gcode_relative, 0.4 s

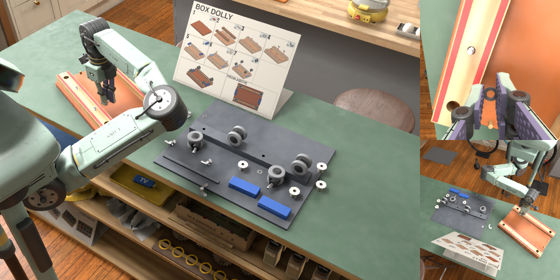R 593 200 979, -1 0 -100, 99 13 -1, 12. Base. Camera -69 -778 1894, 56 45 -69, 65 -76 2

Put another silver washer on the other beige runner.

G91 G1 X0.7 Y106.1 Z7.8 A0.0 B0.0 C0.0 S0.0
